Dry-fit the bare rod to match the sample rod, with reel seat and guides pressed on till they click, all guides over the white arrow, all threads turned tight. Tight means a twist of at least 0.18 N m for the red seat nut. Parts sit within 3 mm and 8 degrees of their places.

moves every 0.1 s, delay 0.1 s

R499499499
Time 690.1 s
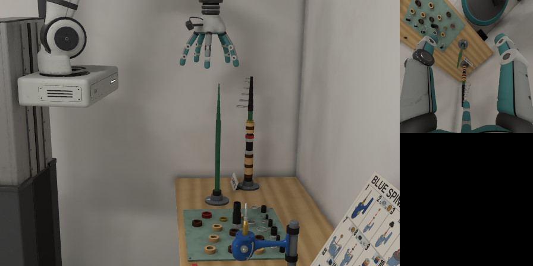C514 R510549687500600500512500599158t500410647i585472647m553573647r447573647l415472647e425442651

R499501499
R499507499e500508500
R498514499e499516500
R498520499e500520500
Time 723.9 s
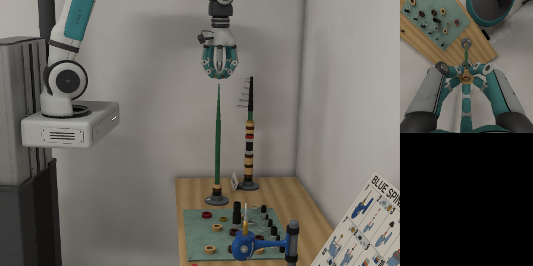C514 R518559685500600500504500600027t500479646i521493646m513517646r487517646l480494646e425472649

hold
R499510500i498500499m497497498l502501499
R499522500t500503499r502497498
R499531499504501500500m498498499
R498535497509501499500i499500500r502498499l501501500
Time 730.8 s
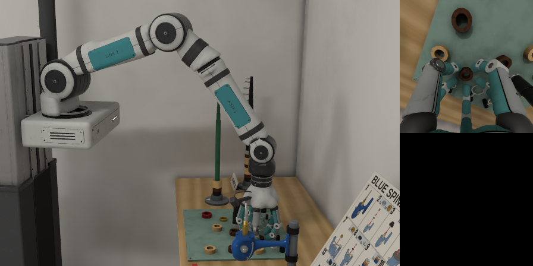C514 R545663604499600500530500595041t500471646i527491646m516523646r484523646l473491646e481521621

Ri499501500m500499500r501499500l501501500
Rt500503499i496501498m498496498r503496498l504502498
Rt500502501i499500501m500500501r500500501l502501501
Rt500505501i497501501m498498501r502498501l503501501
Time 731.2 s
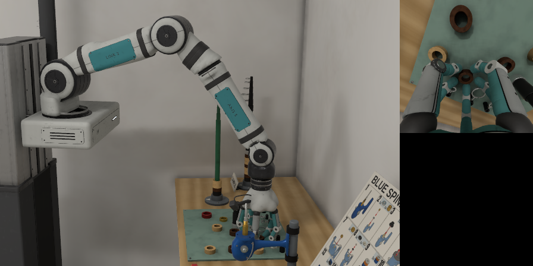C514 R545664604500600500530500595034t500473646i524492645m515520645r486519645l476492645e482523621

Rt500503501i498501501r501498501
Rt500505500i495502500m497497500r503496500l505501500
Rt500505500i495502500m497496500l505502500
Rt500503498i496501498m498497498r502497498l504501498
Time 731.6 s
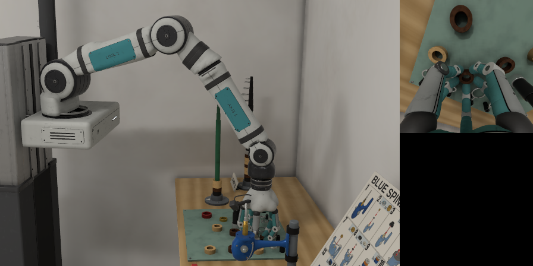C514 R545664604500600500530500595028t500478647i521493647m513518647r487518647l479493647e482523621

Rt500504498i494502497m497495497r504495497l505502497
hold
R499497500i495502497
R499488500t500503498l504501498
R499476500
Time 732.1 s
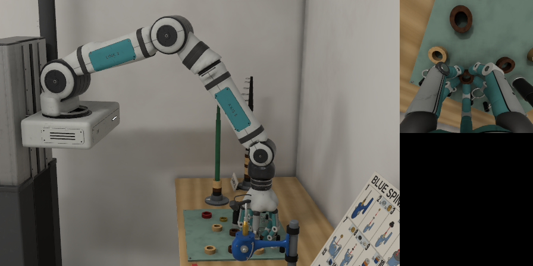C514 R545664604500600500530500595027t500479647i520493646m513518646r488517646l480494646e482523621

R498462501
R498452504
R496448509500499500500
R494449515500498500500
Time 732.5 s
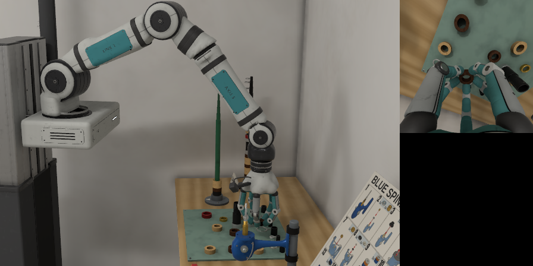C514 R545649605500600500530500595027t500478646i520493646m513518646r488517646l480493646e477512622

R492451522500497500500
R490454527500497501500
R488456530501497501500
R488457532501496501500
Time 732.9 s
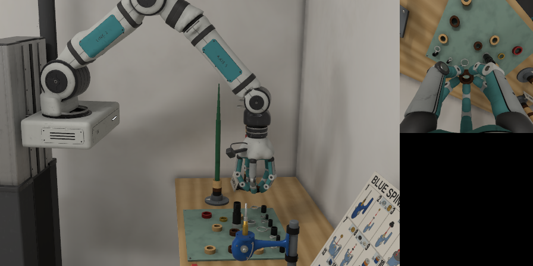C514 R542627615500600499526500596027t500478646i520493646m513518646r488517646l480493646e466496629

R488458533500496501500
R487458533500496500500
R487458533501496500500
R488458533501496501500
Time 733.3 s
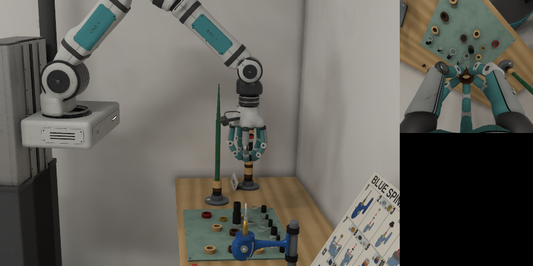C514 R536608630500600499521500598027t500478646i520493646m513518646r488517646l480493646e454485637

R488459532500496501500
R488458532500496500500
R488458533501496500500
R487458532501497501500
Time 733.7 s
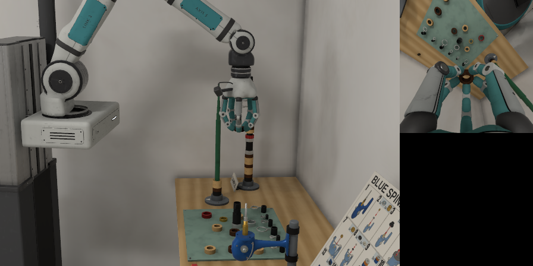C514 R531590645500600499515501599027t500478646i520493646m513518646r488517646l480493646e442477642

R488458532501497501500
R488459533500496500500
R487460534500496500500
R486463536501497501500
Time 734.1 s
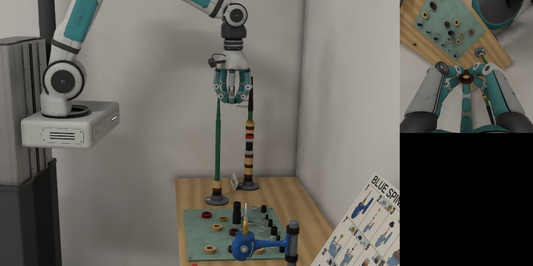C514 R526572660500600499509500600027t500478646i520493646m513518646r488517646l480493646e431473645

R485472539501497501500
R485481541
R487491536500499500500
R490497526
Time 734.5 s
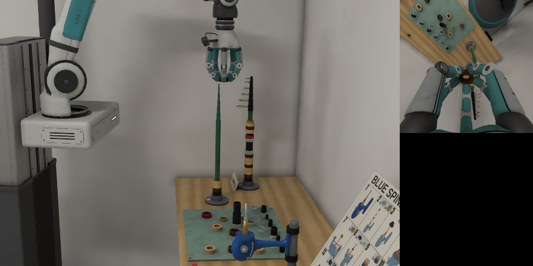C514 R520559677500600500505500600027t500478646i520493646m513518646r488517646l480493646e426472648

R494500513
hold
R499499498501500500500
R499499498
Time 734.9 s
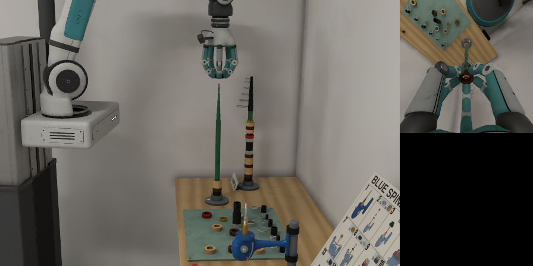C514 R518559685500600499505501600027t500478646i520493646m513518646r488517646l480493646e425472650

hold
hold
R499510499t500502499i497502498m497497498r503496497l503500498
R498522499501500500500i498502499m497498498r502496498l503499499
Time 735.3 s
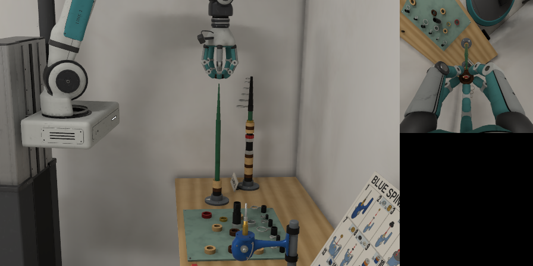C514 R518559685500600500505500600027t500478646i520493646m513518646r488517646l480493646e425472649

R498530498504500500500i498501499r502497498l502500499
R498533497509500499500t500502500m498498499
R498533497514500499500m499498499
R498531496517500499500r502498498l502501499
